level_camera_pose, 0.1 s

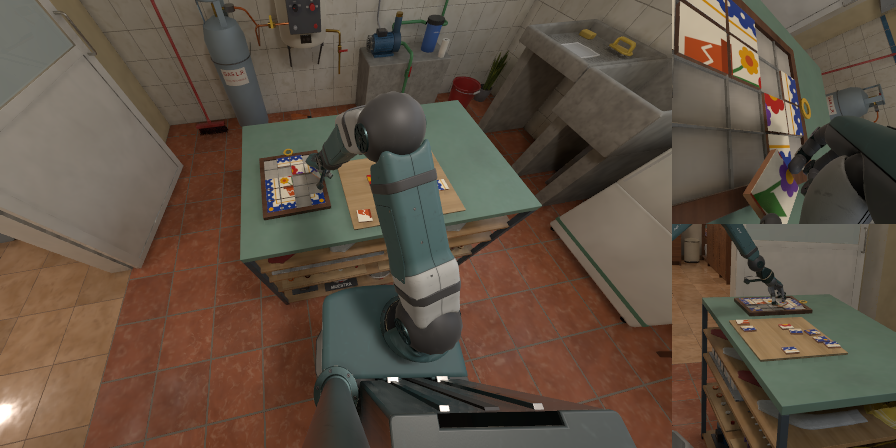R -56 673 632, 25 92 31, -77 0 64, 28, tips 17 18 108, 16 78 108, 7 44 65. Base. Camera 723, 0 87 50, 100 0 0
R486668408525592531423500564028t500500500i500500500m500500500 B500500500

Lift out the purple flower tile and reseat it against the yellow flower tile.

R499669409528592528429500571013t501521492i504477491m500500498
